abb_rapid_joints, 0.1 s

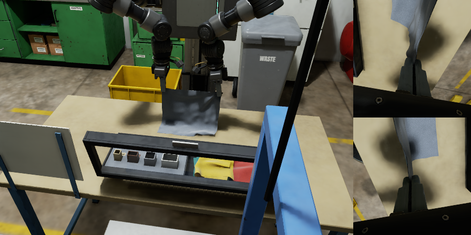R joints 106 14 -123 132 -57 -9 113, 373 -135 189, 3 3 -100, 100 -2 3, 2. L joints 107 0 -123 125 -65 1 118, 379 116 188, 3 20 -98, -100 2 -3, 2. Torso joints 888. Base. Camera 1513 84 884, -80 -11 -60, -14 99 0
T_ROB_R: MoveAbsJ [106.0,13.9,-123.3,132.4,-57.1,-9.2,113.1], vmax, fine, tool0;
T_ROB_R: g_MoveTo 1.7;
T_ROB_L: MoveAbsJ [106.7,0.1,-122.6,124.5,-65.2,0.8,117.8], vmax, fine, tool0;
T_ROB_L: g_MoveTo 1.7;
Set_torso [888.2];
Set_base [0.0,0.0,0.0];

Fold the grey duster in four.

T_ROB_R: MoveAbsJ [103.7,13.1,-124.1,133.7,-57.0,-11.9,114.4], vmax, fine, tool0;
T_ROB_R: g_MoveTo 0.0;
T_ROB_L: MoveAbsJ [105.0,-1.1,-123.8,125.8,-64.1,-1.0,120.2], vmax, fine, tool0;
T_ROB_L: g_MoveTo 0.3;
